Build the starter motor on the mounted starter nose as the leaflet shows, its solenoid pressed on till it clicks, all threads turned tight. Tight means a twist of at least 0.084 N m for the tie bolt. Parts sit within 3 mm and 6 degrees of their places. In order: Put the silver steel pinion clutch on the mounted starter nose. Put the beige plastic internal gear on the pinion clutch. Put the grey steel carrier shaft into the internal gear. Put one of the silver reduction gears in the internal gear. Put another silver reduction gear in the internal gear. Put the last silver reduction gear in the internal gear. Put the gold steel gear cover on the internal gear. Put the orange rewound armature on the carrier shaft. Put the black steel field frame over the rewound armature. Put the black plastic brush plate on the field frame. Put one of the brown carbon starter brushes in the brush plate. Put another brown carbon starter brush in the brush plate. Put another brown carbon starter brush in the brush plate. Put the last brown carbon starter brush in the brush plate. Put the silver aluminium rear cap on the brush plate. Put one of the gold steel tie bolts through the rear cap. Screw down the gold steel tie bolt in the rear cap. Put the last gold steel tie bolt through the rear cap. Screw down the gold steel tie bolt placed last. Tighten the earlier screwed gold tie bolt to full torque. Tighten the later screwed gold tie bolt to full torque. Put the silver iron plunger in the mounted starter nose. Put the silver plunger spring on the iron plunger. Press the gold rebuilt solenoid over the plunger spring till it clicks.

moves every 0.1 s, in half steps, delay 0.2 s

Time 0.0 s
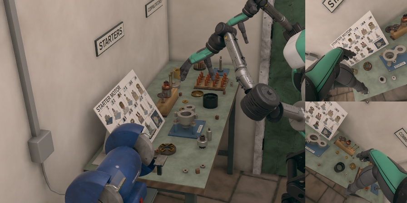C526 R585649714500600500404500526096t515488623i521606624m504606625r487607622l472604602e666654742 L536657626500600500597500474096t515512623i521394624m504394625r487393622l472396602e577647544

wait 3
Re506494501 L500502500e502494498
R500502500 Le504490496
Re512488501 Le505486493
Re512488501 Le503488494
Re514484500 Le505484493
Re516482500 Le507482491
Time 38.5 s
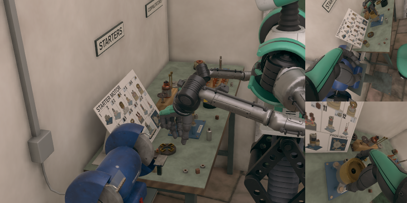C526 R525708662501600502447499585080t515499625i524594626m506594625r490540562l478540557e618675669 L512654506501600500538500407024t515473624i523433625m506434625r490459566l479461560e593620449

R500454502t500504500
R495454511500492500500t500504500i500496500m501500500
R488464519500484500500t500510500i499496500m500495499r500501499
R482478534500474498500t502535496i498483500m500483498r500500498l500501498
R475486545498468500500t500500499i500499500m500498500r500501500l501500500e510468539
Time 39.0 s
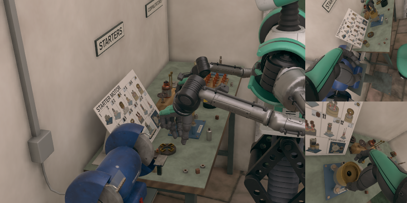C526 R524699664501600502442499581069t515505625i524589626m506590625r490540566l479539560e616673672 L512654506501600500537500407024t515473624i523433625m506434625r490459566l479461560e593620449

R471492551498464500500t500492500m500502501r500500501l500500501
R472494553500460502500r500500501
R472496553500460502500
R471498551500462500500t500498500
R471500551500462500500
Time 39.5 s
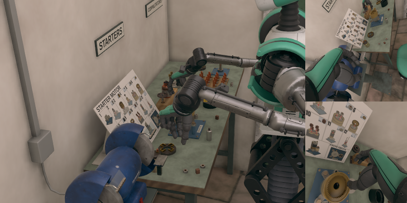C526 R517697677501600501418500558066t515507625i524587626m506587626r490540566l478539560e619664681 L512654506501600500538500407024t515473624i523433625m506434625r490459566l479461560e593621449

R472502553500460500500
R472504553500460502500
R472502553498462502500
R473504551498462500500
R471504551500462500500
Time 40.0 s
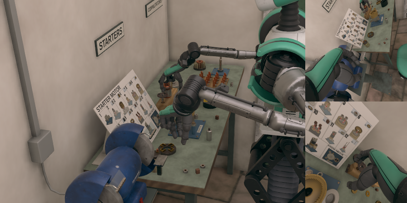C526 R509698691501600501403501525066t515506624i524587626m506587626r490540566l478539560e617658687 L512654506501600500538500407024t515473624i523433625m506434625r490459566l479461560e593621449

R471506551500460502500
R471508551500460502500
R473512549502464500500
R476514543502468500500
R483520530500476500500
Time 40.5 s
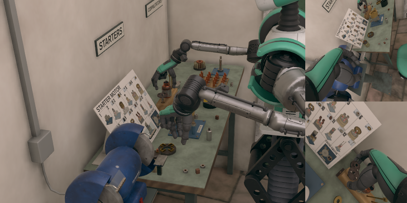C526 R502700704501600500400501490066t515506624i524587626m506587626r490540566l478539560e606655687 L512654506500600500538500407024t515473624i523433625m506434625r490459566l479461560e593621449

R492524515500486500500
R498516504
R500504502
hold
hold
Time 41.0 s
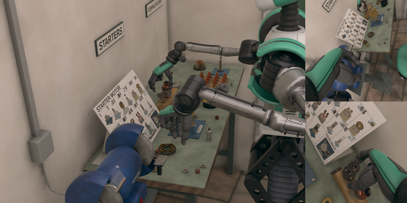C526 R499704708501600500402501478066t515506624i524587626m506587626r490540566l478539560e599655686 L512654506501600500538500407024t515473624i523433625m506434625r490459566l479461560e593621449

R500522500
R502542502
R502544502
R500530502
R500516500
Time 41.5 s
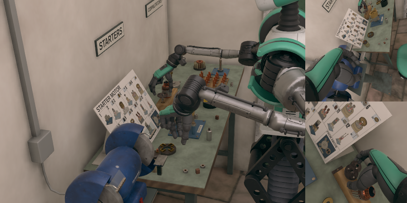C526 R500710708501600500402501479066t515506624i524587626m506587626r490540566l478539560e599656684 L512654506501600500538500407024t515473624i523433625m506434625r490459566l479461560e593621449

hold
hold
hold
R500500500t500505500i500495500m500494500
Rt500511500i500490500m500489500
R500500498t500512500i500489500m500488500
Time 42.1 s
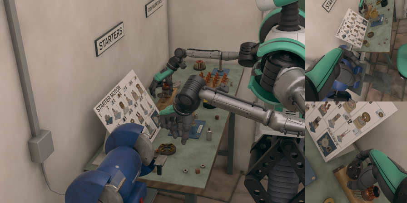C526 R500712709501600500402501479065t515507625i524587626m506586626r490540566l478539560e598657684 L512654506501600500538500407024t515473624i523433625m506434625r490459566l479461560e593621449

Rt500510500i500490500m500494500
Rt500499500i500499500m500499500
Rt500507499i499497499m500496498r500500499l501500499
Rt501516498i499494499m500492498r500500497l501500497
Rt502523496i499490498m500489497
Rr500500497l501500497
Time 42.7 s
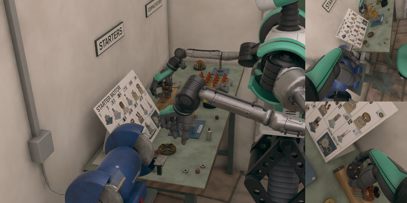C526 R500712708501600500402501479049t515514625i524578625m506577625r490540566l479539560e598657684 L512654506501600500538500407024t515473624i523433625m506434625r490459566l479461560e593621449

Rt501523495i499488498m500488497r500500497l501500497
Rr500500497
Rt501522496r500500497l500500498
Rr500500497l500500498
R500486500
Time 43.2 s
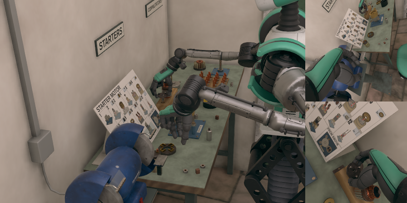C526 R500712708501600500402501479047t515516624i524577625m506577625r490540561l479539555e598657684 L512654506501600500538500407024t515473624i523433625m506434625r490459566l479461560e593621449

R500462500m500488497r500501498l500501498
R500432502
R500408500
R505402491r499501499l500501499
R512412477
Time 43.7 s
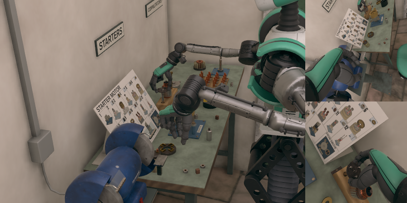C526 R499700708501600500402501479047t515515624i524577625m506577625r490541558l479540552e600654686 L512654507501600500538500407024t515473624i523433625m506434625r490459566l479461560e593621449

R525428455
R537438434r500501499l500501499
R548448418500498500500
R551458410
R552466406r500502499
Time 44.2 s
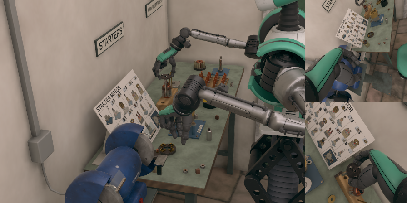C526 R507682695501600501402501479047t515515624i524577625m506577625r490542556l478542551e611650691 L512654507501600500537500407024t515473624i523433625m506434625r490459566l479461560e593621449

R554470406e552476513
R554476406498498498500
R552484406
R544498419
R532512442
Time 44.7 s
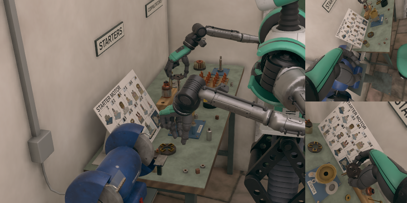C526 R521675671501600501403501478047t515515624i524577625m506577625r490543556l478542551e624645694 L512654506501600500537500407024t515473624i523433625m506434625r490459566l479461560e593620449

R519526468
R507538487
R502534498
R500518502
hold
